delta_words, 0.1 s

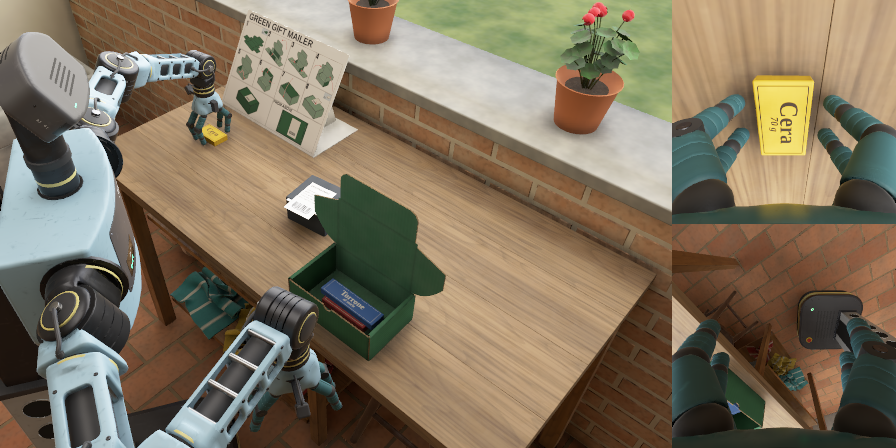R -71 863 492, -1 100 -1, -96 -1 -28, 112, tips 19 -66 131, 19 66 131, -19 66 131, -19 -66 131. L -375 1027 1478, 0 100 0, 70 0 72, 71, tips 19 43 130, 19 -43 131, -19 -44 131, -19 43 131. Base. Camera 1045, 0 69 72, 100 0 0

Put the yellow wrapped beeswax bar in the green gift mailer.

R right 0 tipaway 0t500500500i500500500m500500500r500500500 L down 3 tipaway 0 close 3t500497500i500503500m500503500r500497500 B500500500
